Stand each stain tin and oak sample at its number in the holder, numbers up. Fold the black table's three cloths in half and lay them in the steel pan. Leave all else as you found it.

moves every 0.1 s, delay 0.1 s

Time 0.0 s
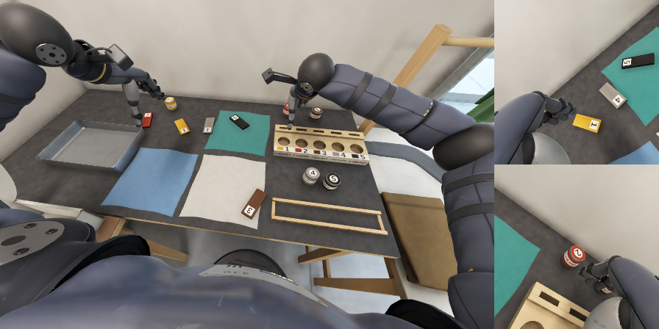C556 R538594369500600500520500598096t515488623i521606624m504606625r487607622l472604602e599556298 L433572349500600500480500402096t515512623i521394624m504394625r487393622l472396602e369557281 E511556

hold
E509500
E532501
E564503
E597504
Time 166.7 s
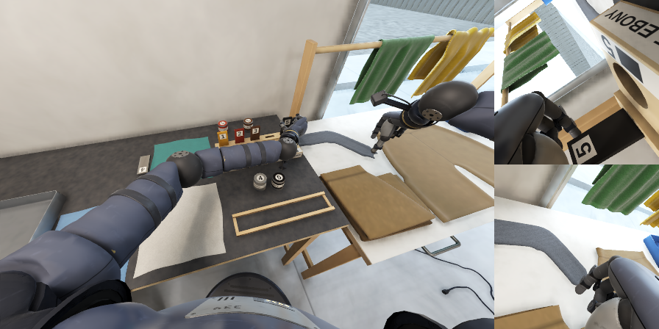C550 R603590351499600500543500590038t515510624i515583626m506544574r490540566l478539560e632534258 L544605399476513596403496476023t515482624i515431625m506455564r490458558l478459552e459583318 E505550

L500504500
L499504500
L499504500
L500504500
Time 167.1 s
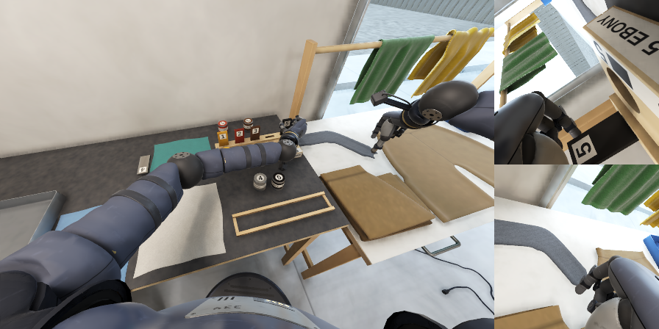C550 R603589351499600500543500590038t515510624i515583626m506544574r490540566l478539560e632534258 L544606399476514596403496476023t515482624i515431625m506455564r490458558l478459552e459584317 E505550

L500504500
L500504499
hold
L500500500
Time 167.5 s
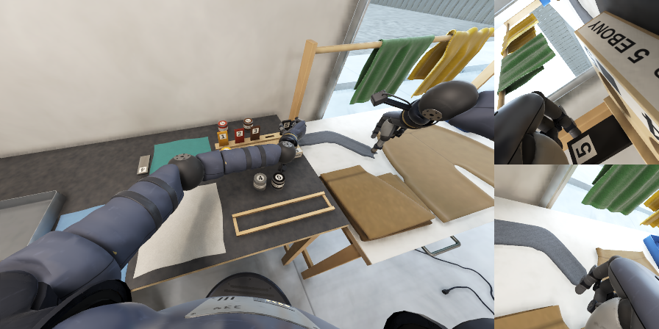C550 R603589351499600500543500590038t515510624i515583626m506544574r490540566l478539560e632534258 L544608399476513596403496476023t515482624i515431625m506455564r490458558l478459552e459585317 E505550

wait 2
Lt500492499i501507499
Lt500497500i500503500
Lt500501500i500499500
Lt500502500i500498500
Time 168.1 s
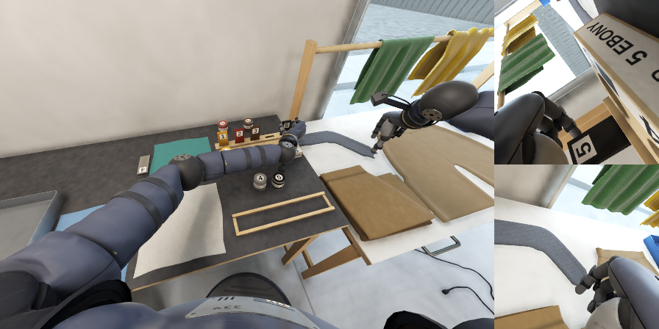C550 R603589351499600500543500590038t515510624i515583626m506544574r490540566l478539560e632534258 L544608399476513596403496476024t515482624i515430626m506455564r490458558l478459552e460585317 E505550

Lt500503500i500497500
Lt500504500i500496500
Lt500509500i500489500m500501504r500500503l500500502
Lt500506500m500500506r500500504l500500503
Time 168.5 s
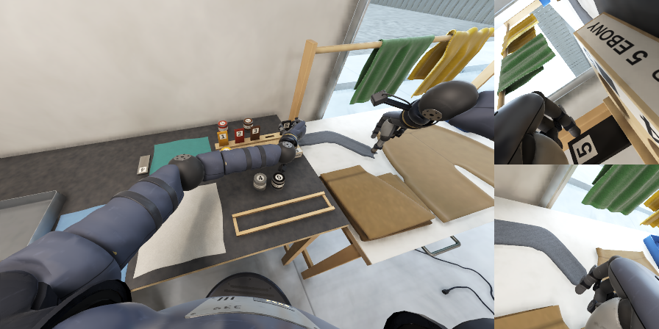C550 R603589351499600500543500590038t515510624i515583626m506544574r490540566l478539560e632534258 L544608399476513596403496476030t515486625i515426626m506455564r490458558l478459552e460585317 E505550

Lt500502500m500500506r500501503l501502505
Lm500500506r500500502l501502504
Lr500500502l500501502
Lr500500502l500500502
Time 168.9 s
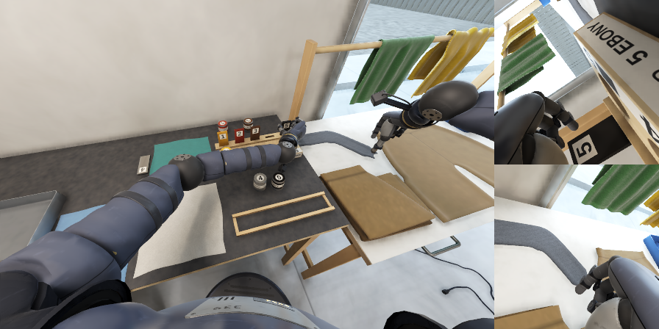C550 R603589351499600500543500590038t515510624i515583626m506544574r490540566l478539560e632534258 L544608399476513596403496476038t515489625i515418626m506456572r490459562l479460557e460585317 E505550

Lm500500501r500500502
Lm500500501r500500502
Lr500500502l500500501
L500499499
L500491496497500499500r500501501
L500482494495500498500r500501501l501501501
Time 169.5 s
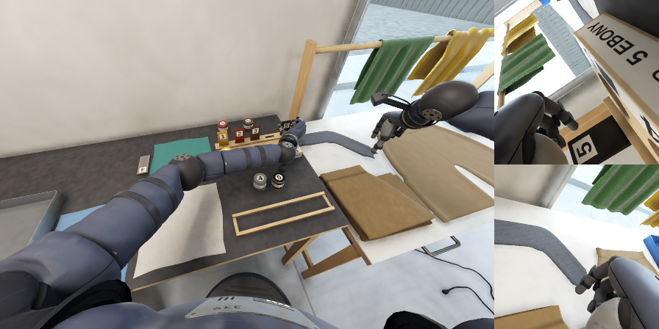C550 R603589351499600500543500590038t515510624i515583626m506544574r490540566l478539560e632534258 L544608399476514596403496476037t515489625i515418626m506456574r490459565l478460559e459584317 E505550

L499473491493499498500
L498469488491498497500
L491471487489496496500
L483479487488494495500e486488506
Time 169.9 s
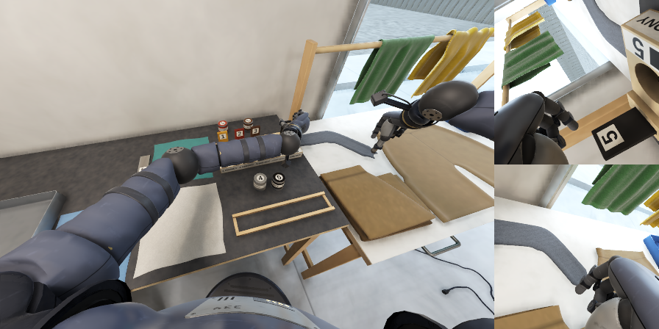C550 R603589351499600500543500590038t515510624i515583626m506544574r490540566l478539560e632534258 L543597394475526593403497475037t515489625i515418626m506456574r490460566l479461560e455578320 E505550

L477486488488491493500e485492504
L473490490488489492500
L472492490487489492500
L472492490487489493500
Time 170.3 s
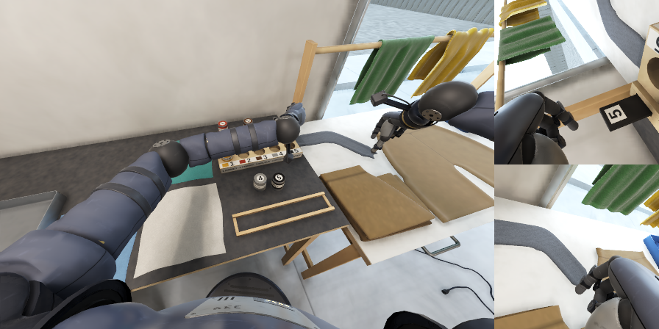C550 R603590351499600500543500590038t515510624i515583626m506544574r490540566l478539560e632534258 L532592389467546582407502462037t515489625i515418626m506456574r490460566l479461560e448576322 E505550

L471492490488489493500
L471492490488489493500
L471493490487489493500
L471493490487489493500t500501500i500499500
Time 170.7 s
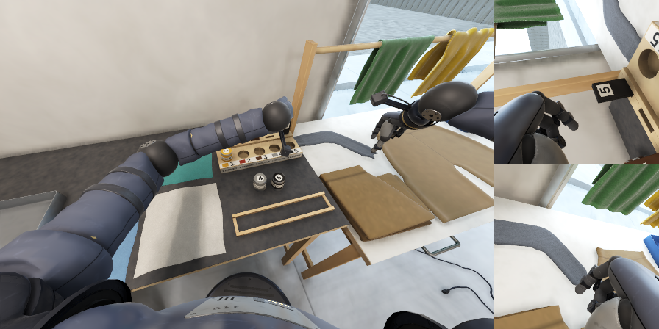C550 R603590351499600500543500590038t515510624i515583626m506544574r490540566l478539560e632535258 L520589384461564566415503448037t515489625i515418626m506456574r490460566l479461560e441577322 E505550

L471493490487489492500
L471493491488489492500e485497500
L471493491488489493500
L471493491489488493500
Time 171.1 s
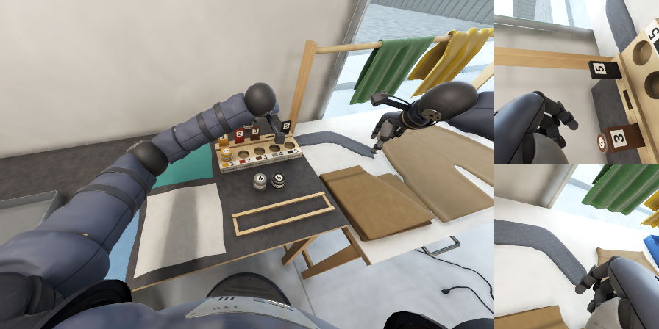C550 R603590351499600500543500590038t515510624i515583626m506544574r490540566l478539560e632534258 L507586379461579546425501434038t515490625i515417626m506456574r490460566l479461560e435576321 E505550

L472497492492487492500
L473500493495486492500
L473502494498485491500
L474503495499484491500
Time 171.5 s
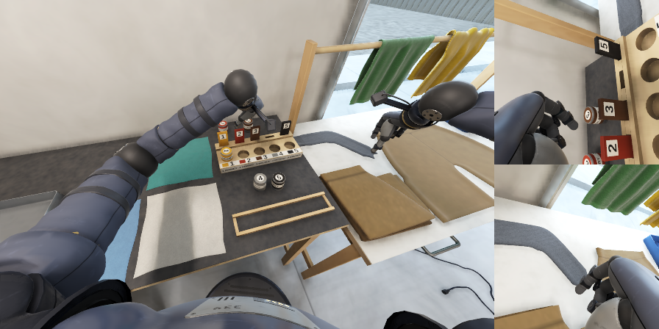C550 R603590351499600500543500590038t515510624i515583626m506544574r490540566l478539560e632534258 L495586375464588530439502420038t515490625i515417626m506456574r490460566l479461560e428579319 E505550

L474503495499484491500
L474504495500484492500
L474504495500485492500
L474503495499485491500
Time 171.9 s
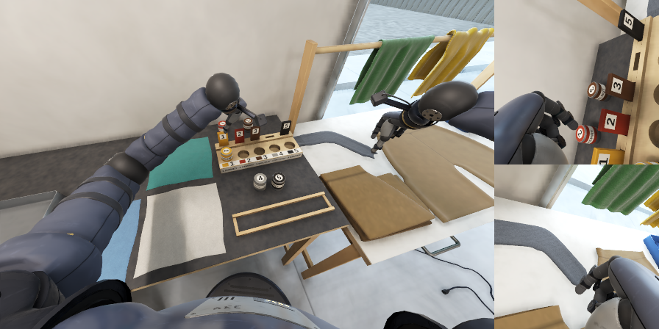C550 R603590351499600500543500590038t515510624i515583626m506544574r490540566l478539560e632534258 L483588372470593522461509408038t515490625i515417626m506456574r490460566l479461560e421584316 E505550

L473504494499484491500
L474504494500484492500
L474503494500485492500e484506491
L473503494499485492500
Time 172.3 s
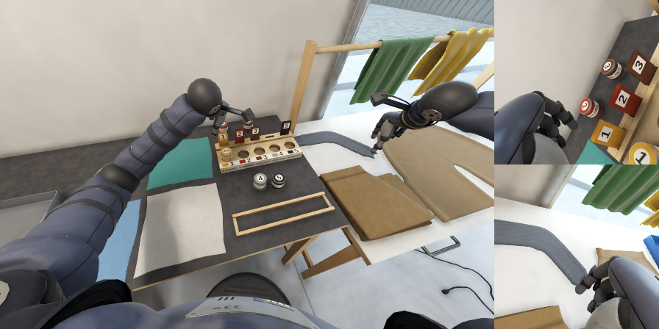C550 R603590351499600500543500590038t515510624i515583626m506544574r490540566l478539560e632535258 L472589369479597515485512402038t515490625i515417626m506456574r490460566l479461560e414588311 E505550

L473504495499484491500
L474504495499484491500
L474504494499485492500
L474504493499485492500
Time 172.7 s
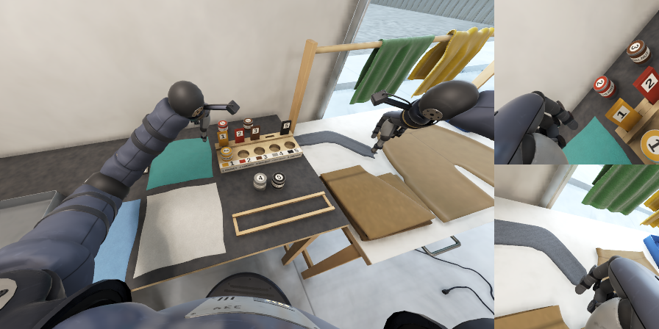C550 R603589351499600500543500590038t515510624i515583626m506544574r490540566l478539560e632534258 L461591367490599510510511401038t515490625i515417626m506456574r490460566l479461560e408591306 E505550

L473504494500485492500
L473504494500484491500
L474504494499484491500
L474504494499485492500
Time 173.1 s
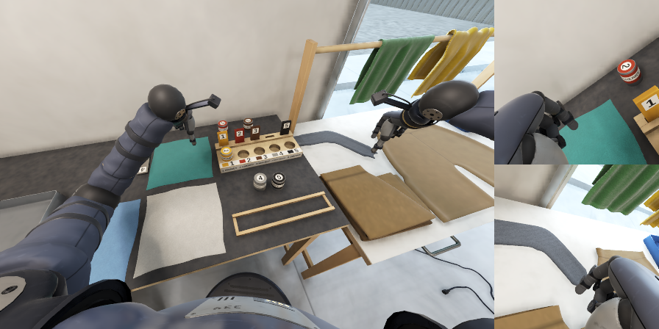C550 R603589351499600500543500590038t515510624i515583626m506544574r490540566l478539560e632534258 L449592364501600509535508406038t515490625i515417626m506456574r490460566l479461560e403595300 E505550

L473504493500485492500e487504486
L473504493500484492500e482500485
L474506494500484493500e481496486
L476509495501483495500e480494486
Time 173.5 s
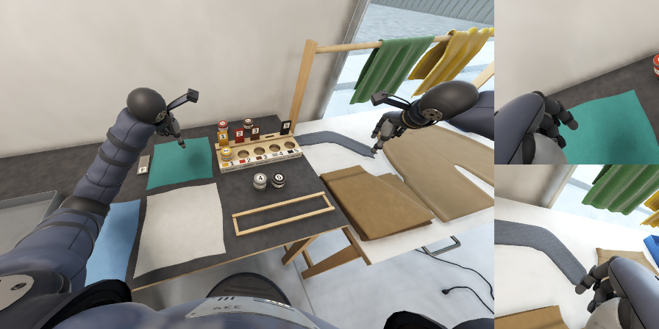C550 R603589351499600500543500590038t515510624i515583626m506544574r490540566l478539560e632534258 L438595361512599510556502417038t515490625i515417626m506456574r490460566l479461560e396596294 E505550

L478511495502483497500e482494487
L479512495502483499500e488499488
L480512495502483500500e493503490
L480513495503482499500e492501490
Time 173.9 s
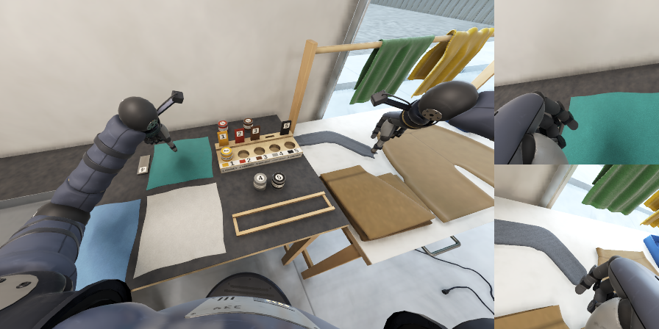C550 R603590351499600500543500590038t515510624i515583626m506544574r490540566l478539560e632534258 L428599359513598516576501435038t515490625i515417626m506456574r490460566l479461560e390595288 E505550

L479513496503482499500e488494490
L478513496502482500500e485488491
L479513495502482500500e485486493
L480512495502483499500e486486494
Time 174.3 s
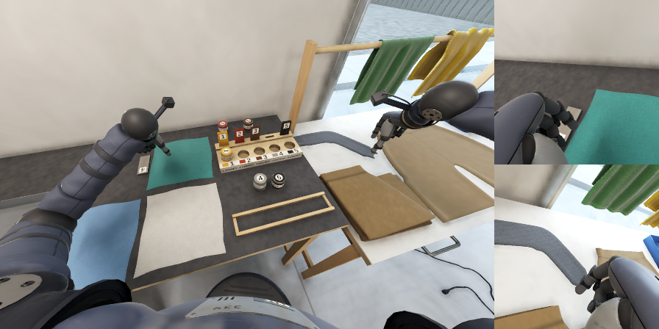C550 R603590351499600500543500590038t515510624i515583626m506544574r490540566l478539560e632535258 L419605358508597523591502458038t515490625i515417626m506456574r490460566l479461560e384591284 E505550

L480512496503483499500e487486494
L479513496503482499500e489486495
L479513495502482499500e491487496
L479512495502483499500e492488497
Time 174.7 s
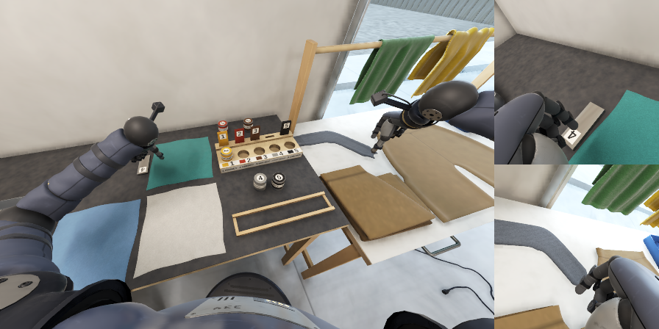C550 R603589351499600500543500590038t515510624i515583626m506544574r490540566l478539560e632534258 L410611356503596529599502484038t515490625i515417626m506456574r490460566l479461560e379585282 E505550

L479512496502483499500e493490497
L480512496503483499500e495491498
L482511496503484499500e496492499
L483511496502485500500e497495499
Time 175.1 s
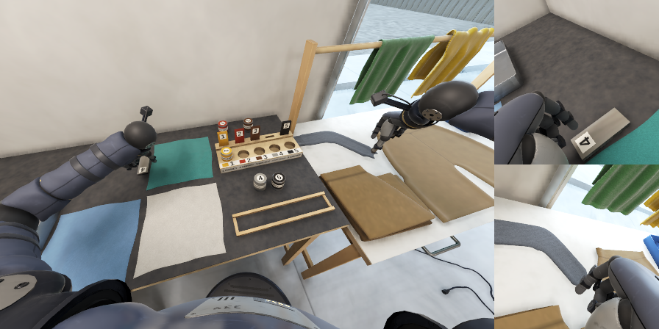C550 R603590351499600500543500590038t515510624i515583626m506544574r490540566l478539560e632535258 L401616354496594533600501510038t515490625i515417626m506456574r490460566l479461560e376581281 E505550

L487509497501488500500e499497500
L491506498501492499500e499498500
L495503499500496500500e499499500
L498501499500498500500
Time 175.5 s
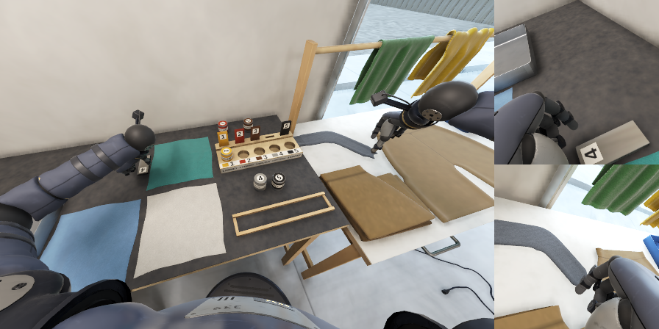C550 R603590351499600500543500590038t515510624i515583626m506544574r490540566l478539560e632534258 L395620353492594534597500525038t515490625i515417626m506456574r490460566l479461560e376580281 E505550

hold
L500500500
hold
L500502500500501500500
L499504500
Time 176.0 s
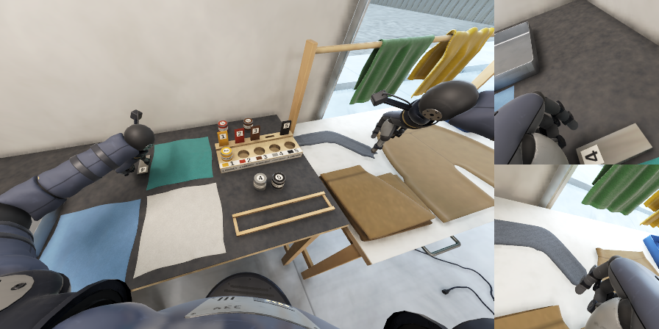C550 R603589351499600500543500590038t515510624i515583626m506544574r490540566l478539560e632534258 L395620353491594533597500526038t515490625i515417626m506456574r490460566l479461560e376580281 E505550

L498506500
L498507500
L498508500
L498509500500501500500
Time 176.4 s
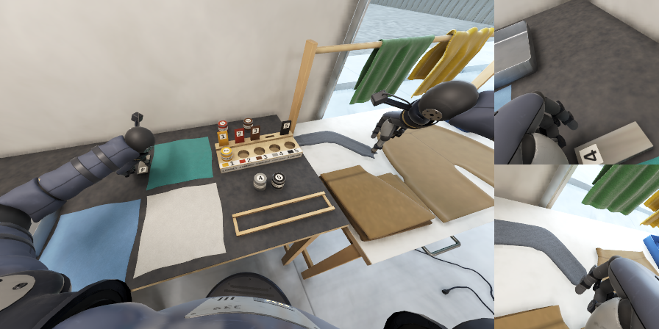C550 R603589351499600500543500590038t515510624i515583626m506544574r490540566l478539560e632534258 L394623353491594533597500526038t515490625i515417626m506456574r490460566l479461560e376581280 E505550

L498510500
L498510500
L499509500500501500500
L498507499500502500500
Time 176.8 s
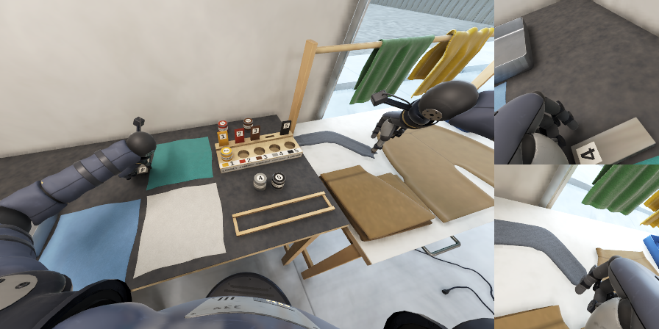C550 R603589351499600500543500590038t515510624i515583626m506544574r490540566l478539560e632534258 L393627354492594533597500525038t515490625i515417626m506456574r490460566l479461560e376582279 E505550

L496504498500504500500
L494501498500505500500
L494499498500505500500
L495499498500505500500
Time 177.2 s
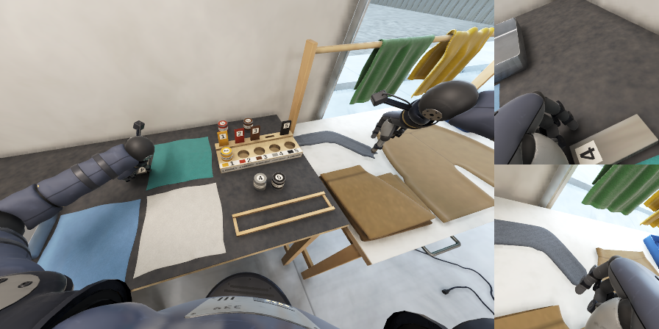C550 R603589351499600500543500590038t515510624i515583626m506544574r490540566l478539560e632534258 L392628353494594534598500519039t515490625i515417626m506456574r490460566l479461560e373580276 E505550

L496500499500504500500
L497500499500503500500
L498500500500502500500
hold
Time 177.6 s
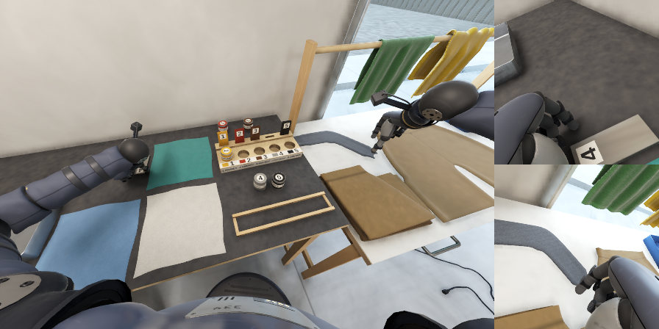C550 R603589351499600500543500590038t515510624i515583626m506544574r490540566l478539560e632534258 L390628352495594534599500513039t515490625i515417626m506456574r490460566l479461560e372578274 E505550

hold
L500500500500503500500
L500501500500507500500
L500501500500508500500
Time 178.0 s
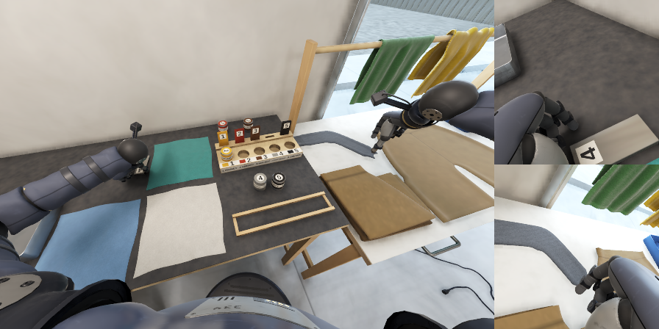C550 R603589351499600500543500590038t515510624i515583626m506544574r490540566l478539560e632534258 L390629353497594534600500509039t515490625i515417626m506456574r490460566l479461560e371577273 E505550

L500501500500507500500
L500501500500505500500
hold
Lt500499500
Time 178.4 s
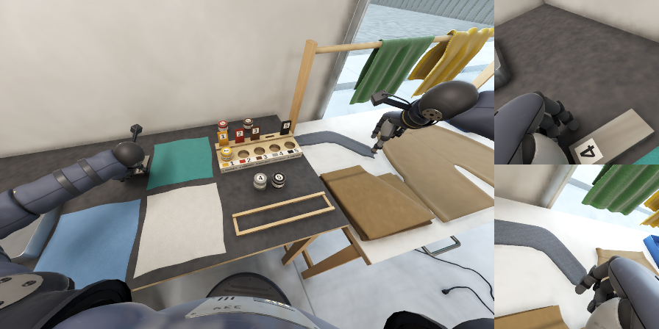C550 R603589351499600500543500590038t515510624i515583626m506544574r490540566l478539560e632534258 L390629353500594534600500500039t515490625i515417626m506456574r490460566l479461560e370576271 E505550

Lt500494500i501504500m500500499r500500499l500500499
Lt500492499i501506499m500500497r500500497l501500497
Li501507499
Lt500492499i500507499m500500497r500500497l501500497
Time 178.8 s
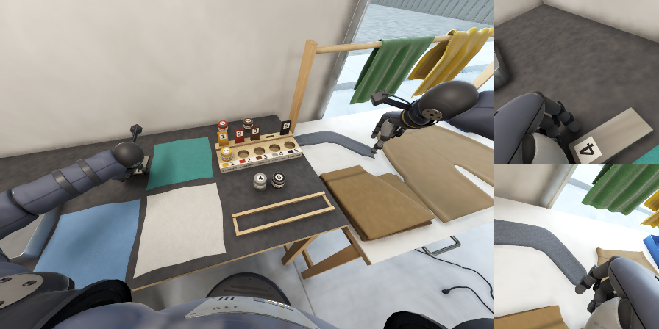C550 R603589351499600500543500590038t515510624i515583626m506544574r490540566l478539560e632534258 L390629353500594534600500500030t515484624i516422625m506456572r490460564l479461558e370576271 E505550

Lt500493500i500506500m500500497r500500497l500500497
Lt500494500i500505500m500500497
Lt500494500i500505500m500500497r500500497l500500498
Lt500494499i500506499m500500497l501499498
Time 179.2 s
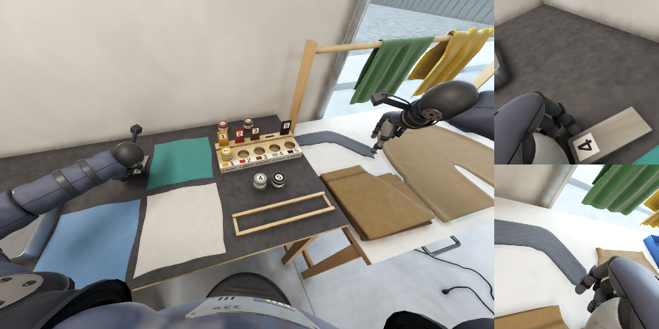C550 R603589351499600500543500590038t515510624i515583626m506544574r490540566l478539560e632534258 L390629353500594534600500500023t515479624i515427625m506456568r490460561l479461555e370576271 E505550

L500499500t500493499m500500497r500499498
L500497500i501506499l500499499
L500494501t500495500i501504500l500499499
L500490501t500496500i500503500r500498500l500499500
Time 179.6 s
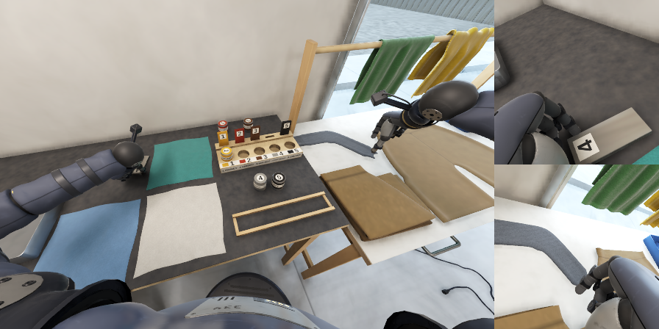C550 R603589351499600500543500590038t515510624i515583626m506544574r490540566l478539560e632534258 L390628353500594534600500500022t515479624i515427625m506456565r490459559l479460553e370575271 E505550

L500488502m500500501r500499501l500500501
L500487503t500497499i500504499m500500502
L500487504
L500486505
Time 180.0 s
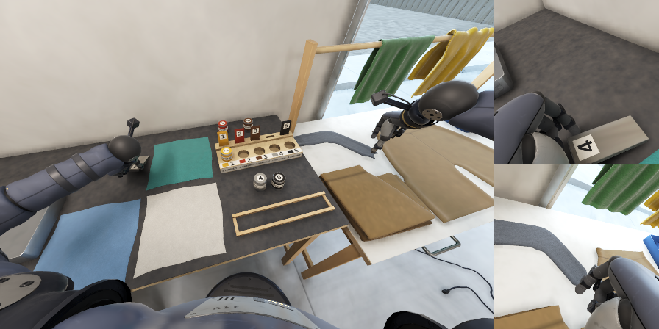C550 R603589351499600500543500590038t515510624i515583626m506544574r490540566l478539560e632534258 L390622354500594534600500500022t515479624i515427625m506456567r490458560l478460554e370574272 E505550

L500486505
L500487506
L500488506t500496500m500500501r500500501l500500501
L500488504t500497500i500501500
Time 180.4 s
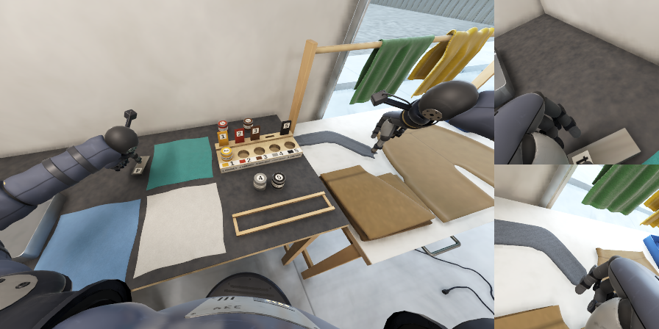C550 R603589351499600500543500590038t515510624i515583626m506544574r490540566l478539560e632534258 L390616357500594534600500500018t515476624i515430625m506456567r490459560l478460554e370574274 E505550

L500489503t500498501i500502501m500500507r500501506l501501506
L500493502t500498501
Lt500497501i500503501
Lt500495500i500505500l500500501
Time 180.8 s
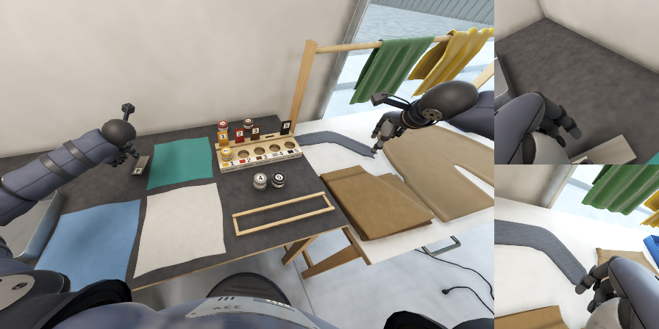C550 R603589351499600500543500590038t515510624i515583626m506544574r490540566l478539560e632534258 L390613358500594534600500500014t515473625i515432626m507456574r490460566l479461560e371573275 E505550

Lt500495500i500506500
Lt500495500i500506500
Lt499495500i500506500
Lt500495500i501506500
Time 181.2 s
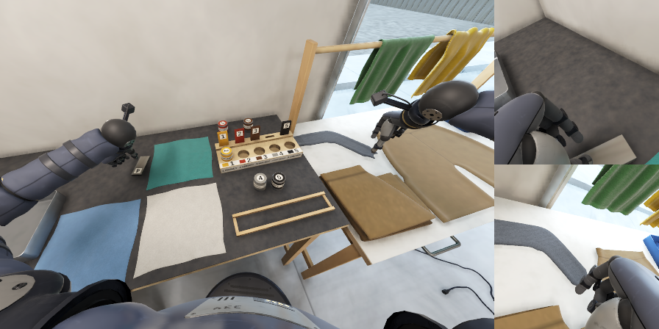C550 R603589351499600500543500590038t515510624i515583626m506544574r490540566l478539560e632534258 L390613358500594534600500500005t515467625i515439626m507456574r490460566l479461560e371573275 E505550

Lt500495500i501506500
Lt500495500i501506500
Lt500499500i500503500
L500500500499500500500t500511499i499489499
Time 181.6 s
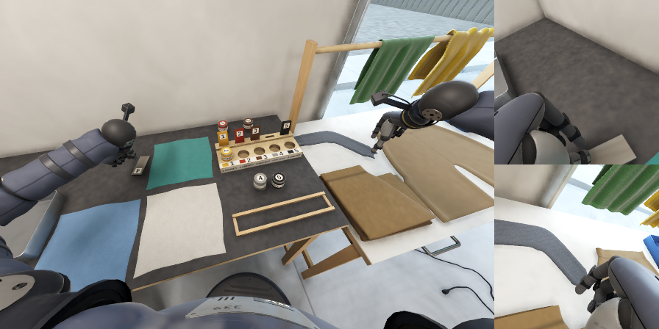C550 R603589351499600500543500590038t515510624i515583626m506544574r490540566l478539560e632534258 L390613358500594534600500500000t515462625i516446626m507456574r490460566l479461560e371573275 E505550

L500501499497500500500t500520500i499478500
L500503498496500500500t500524500i499474500
L500504498494499500500
L500505498493499500500
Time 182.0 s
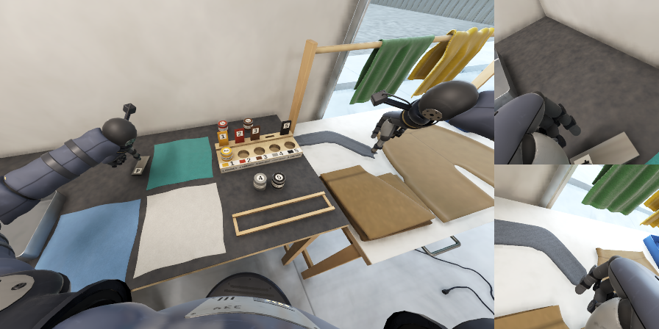C550 R603589351499600500543500590038t515510624i515583626m506544574r490540566l478539560e632534258 L390615357500596528600500501032t515485625i515421626m506456574r490460566l479461560e372574277 E505550

L500505498492499500500
L500506498492499501500
L500506498492500501500
L500506497492500500500
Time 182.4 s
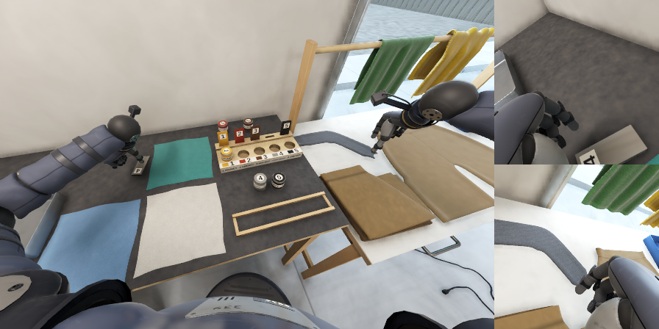C550 R603589351499600500543500590038t515510624i515583626m506544574r490540566l478539560e632534258 L390617355499599516600501502036t515488625i515418626m506456574r490460566l479461560e374576280 E505550

L500506497492499500500
L500507498493499500500
L500509498494500500500
L500511498495500500500
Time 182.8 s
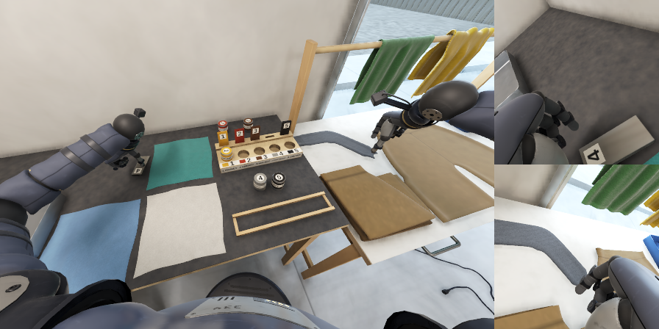C550 R603589351499600500543500590038t515510624i515583626m506544574r490540566l478539560e632534258 L390620354499600506600501502036t515488625i515418626m506456574r490460566l479461560e376578282 E505550

L500512498495500500500
L500510499
L500507500498499500500
L500504500
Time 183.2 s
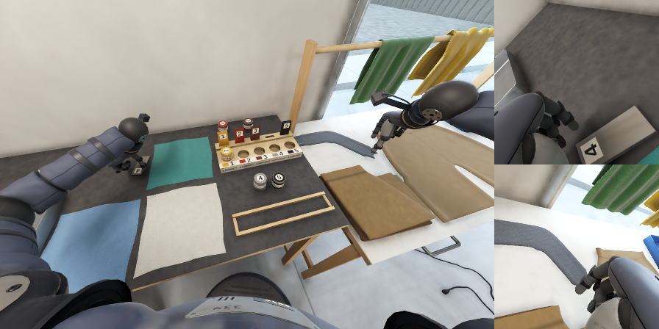C550 R603589351499600500543500590038t515510624i515583626m506544574r490540566l478539560e632534258 L390625353499600500600501503036t515488625i515418626m506456574r490460566l479461560e377579283 E505550

hold
hold
L500501500
L500502500
L500503500
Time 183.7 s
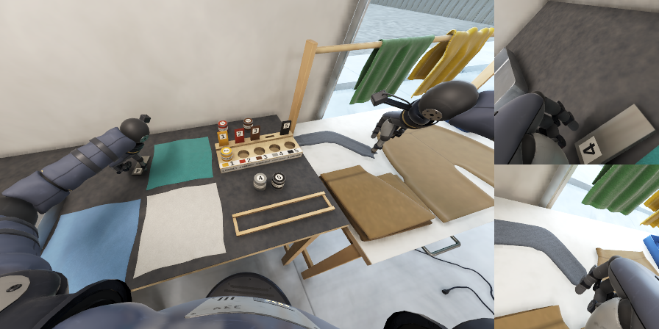C550 R603589351499600500543500590038t515510624i515583626m506544574r490540566l478539560e632534258 L390626353499600500600501503036t515488625i515418626m506456574r490460566l479461560e377580284 E505550

L500504500500500501500
L500505500
L500505499
L500504499
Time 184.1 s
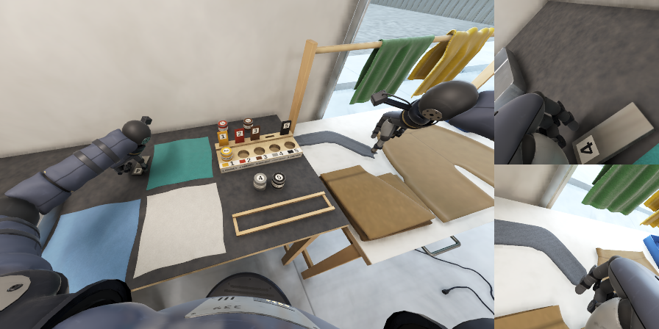C550 R603589351499600500543500590038t515510624i515583626m506544574r490540566l478539560e632534258 L390628353498600500600502503036t515488625i515418626m506456574r490460566l479461560e378581283 E505550

L500504500
L500504500
hold
L500502499
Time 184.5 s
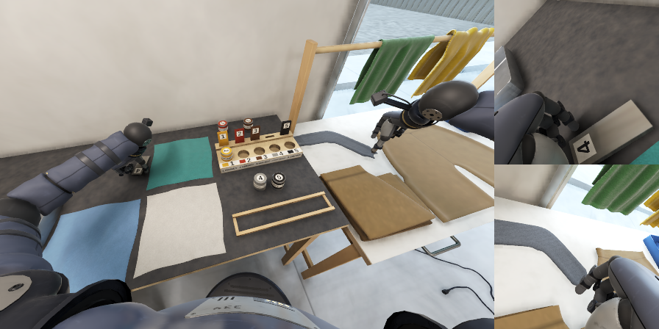C550 R603589351499600500543500590038t515510624i515583626m506544574r490540566l478539560e632534258 L390629353498600500600502503036t515488625i515418626m506456574r490460566l479461560e378581283 E505550

hold
hold
Lt500494500i500504500
hold
Li500505500
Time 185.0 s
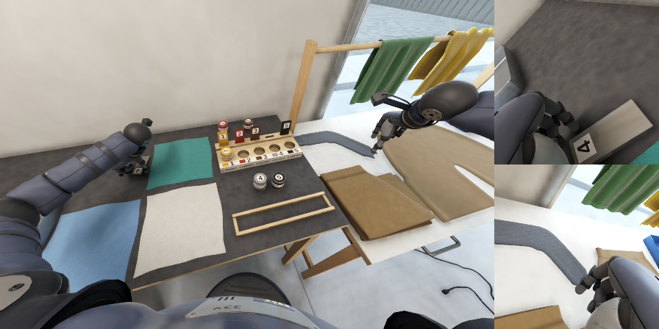C550 R603589351499600500543500590038t515510624i515583626m506544574r490540566l478539560e632534258 L390629353498600500600502503034t516487625i515421626m506456574r490460566l479461560e377581283 E505550

Li500506500
L499502500i500506500
Li500507500
Lt500495500i500507500
